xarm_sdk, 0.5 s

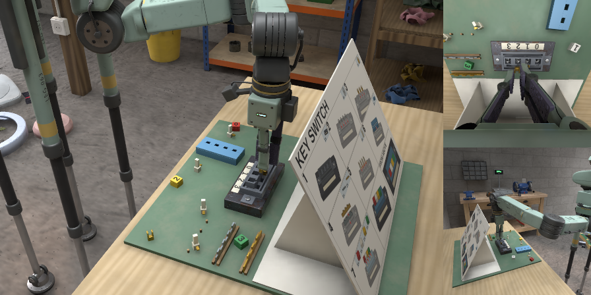R 719 -225 103, -1 0 -100, 0 100 0, 10. Base. Camera 916 -904 642, -31 74 -59, 92 39 -1
arm.set_servo_cartesian([718.6, -225.0, 103.2, -180.0, -0.4, 179.9])
arm.set_gripper_position(70)
base.move(0.0, 0.0, 0.0)

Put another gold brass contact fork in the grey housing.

arm.set_servo_cartesian([721.1, -223.3, 98.5, -180.2, -0.1, 179.9])
arm.set_gripper_position(1)
base.move(0.1, 0.0, 0.0)
